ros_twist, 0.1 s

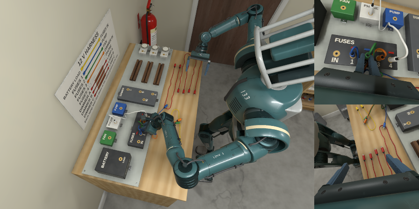R 304 -274 150, 4 62 -79, 100 -9 -2, 110. L 546 135 63, 59 -5 -81, -9 -100 0, 13. Base. Camera 386 553 1019, 10 -52 -85, -98 -21 1

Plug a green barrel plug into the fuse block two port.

right_twist: {linear: {x: 0.000, y: 0.000, z: 0.000}, angular: {x: 0.00, y: 0.00, z: 0.00}}
right_gripper: {position: 0.110}
left_twist: {linear: {x: 0.000, y: 0.000, z: 0.037}, angular: {x: 0.00, y: 0.00, z: 0.00}}
left_gripper: {position: 0.003}
cmd_vel: {linear: {x: 0.000, y: 0.000}, angular: {z: 0.00}}
